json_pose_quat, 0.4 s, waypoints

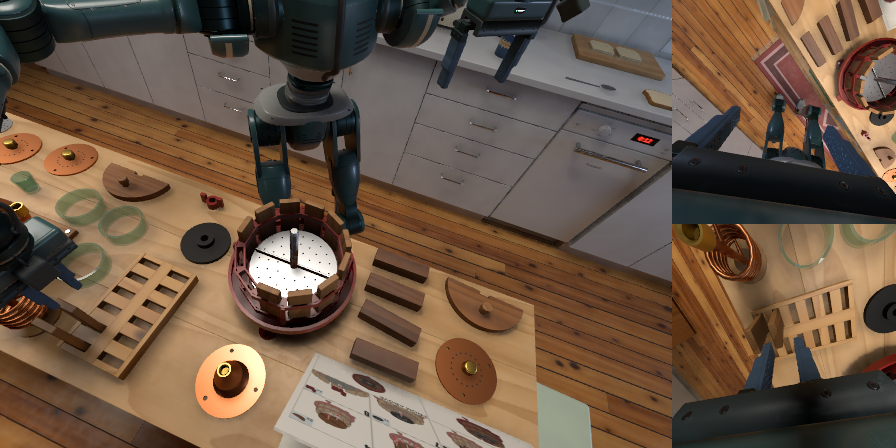R 466 -547 158, 0 -1 -100, -70 71 0, 27. L 386 157 406, 0 0 -100, 0 -100 0, 110. Base. Camera 784 -262 653, -53 28 -80, 33 94 11
{"right": {"position": [0.466, -0.547, 0.158], "rotation": [0.001, 0.380, -0.925, 0.003], "gripper": 0.027}, "left": {"position": [0.386, 0.157, 0.406], "rotation": [0.001, 1.000, 0.000, 0.000], "gripper": 0.110}, "base": [0.000, 0.000, 0.000]}

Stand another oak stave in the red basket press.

{"right": {"position": [0.470, -0.558, 0.154], "rotation": [0.001, 0.410, -0.912, 0.004]}, "left": {"position": [0.386, 0.158, 0.405]}}
